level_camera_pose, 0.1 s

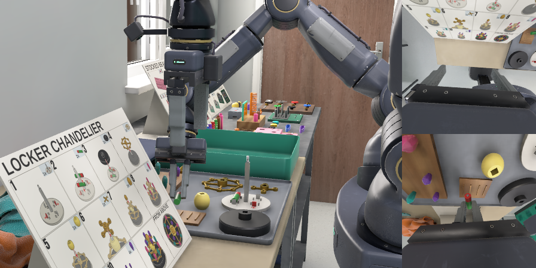R -42 398 1160, -4 87 -50, 100 0 -8, 13. L -13 180 824, 0 100 0, 27 0 96, 110. Base. Camera 461, 0 22 98, 100 -2 0
R490599540496587450600500492013 L497545456500600500527500596110 B500500500

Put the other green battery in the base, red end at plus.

R494591541516587453596497529000
